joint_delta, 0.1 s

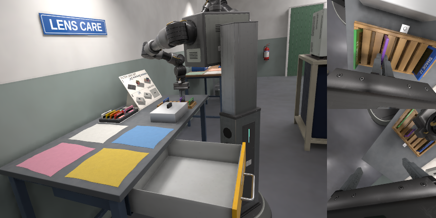R joints 133 10 -147 119 -32 18 -172, 463 -172 1125, 0 0 -100, 1 100 0, 110. L joints 81 0 -113 101 -69 -13 135, 398 22 902, 0 0 -100, 82 57 0, 5. Torso joints 862. Base. Camera -895 945 1288, 83 -48 -28, -52 -85 -10

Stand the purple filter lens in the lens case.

L520503516522483515519495 B500500500
